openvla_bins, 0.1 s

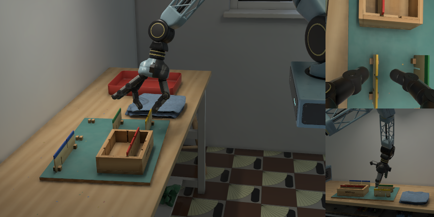R -57 -12 1771, -19 98 8, -97 -20 11, 34, tips 0 -30 176, 30 123 158, 0 27 178, -30 122 159. Camera 755, -3 -93 -36

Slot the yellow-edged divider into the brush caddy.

128 132 130 128 128 128 49 128 131 128 128 128 128 128 126 129 128 127 129
